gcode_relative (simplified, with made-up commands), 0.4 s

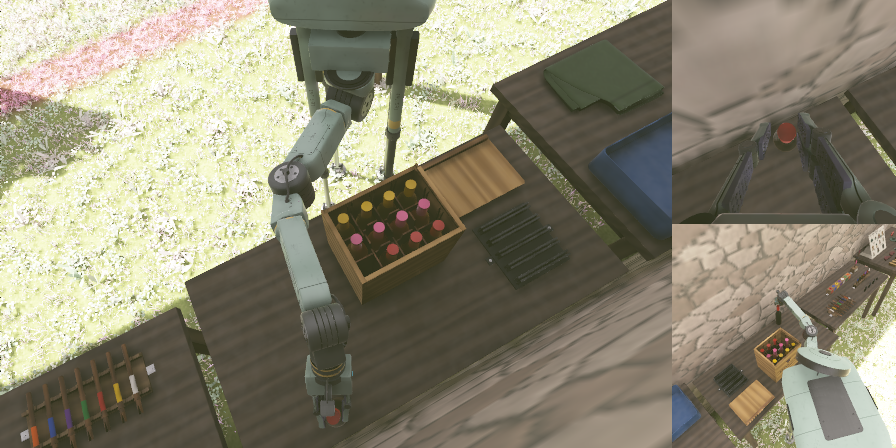R 1029 48 1019, 59 8 -81, 13 -99 0, 34. Base. Camera 960 98 1860, -38 -10 -92, -12 99 -6

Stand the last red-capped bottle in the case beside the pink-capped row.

G91 G1 X4.1 Y-2.0 Z-4.5
